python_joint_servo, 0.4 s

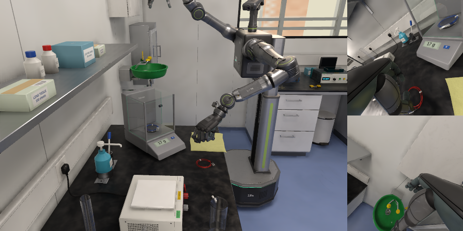R joints 119 7 38 13 -116 27, 709 38 767, 0 0 -100, 100 0 0, 114, tips 18 -13 147, 25 124 148, 5 125 149, -15 125 145, -33 123 122. L joints -28 87 94 53 -30 48, 424 799 109, 4 5 -100, -88 -47 -6, 18, tips 20 -29 128, 20 -79 129, 8 -52 88, -12 -48 78, -25 -47 71. Torso joints 775. Camera 501 1993 761, 6 -92 -39, -100 -6 -1
right.servo_j([2.085, 0.124, 0.665, 0.234, -2.031, 0.467])
right.gripper.move(0.114)
right.move_thumb(0.018, -0.013, 0.147)
right.move_index(0.025, 0.124, 0.148)
right.move_middle(0.005, 0.125, 0.149)
right.move_ring(-0.015, 0.125, 0.145)
right.move_little(-0.033, 0.123, 0.122)
left.servo_j([-0.493, 1.510, 1.641, 0.917, -0.528, 0.840])
left.gripper.move(0.018)
left.move_thumb(0.020, -0.029, 0.128)
left.move_index(0.020, -0.079, 0.129)
left.move_middle(0.008, -0.052, 0.088)
left.move_ring(-0.012, -0.048, 0.078)
left.move_little(-0.025, -0.047, 0.071)
torso.move(0.775)

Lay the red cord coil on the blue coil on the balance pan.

left.servo_j([-0.511, 1.345, 1.569, 0.778, -0.429, 0.821])
left.gripper.move(0.014)
left.move_thumb(0.020, -0.032, 0.128)
left.move_index(0.021, -0.078, 0.129)
left.move_middle(0.008, -0.051, 0.088)
left.move_ring(-0.012, -0.048, 0.079)
left.move_little(-0.024, -0.047, 0.071)
